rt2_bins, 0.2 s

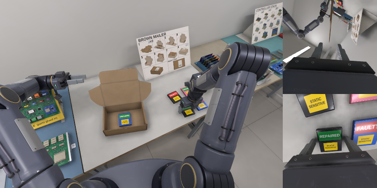R 436 -372 817, 0 0 -100, 15 -99 0, 91. L 577 198 1049, -2 -100 -1, 92 -1 -38, 44. Base. Head -10 52. Camera 48 -13 1544, 61 -11 -79, -17 -98 0

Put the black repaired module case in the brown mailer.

0 128 128 126 128 128 128 57 128 128 128 128 128 128 152 128 128 128 128 128
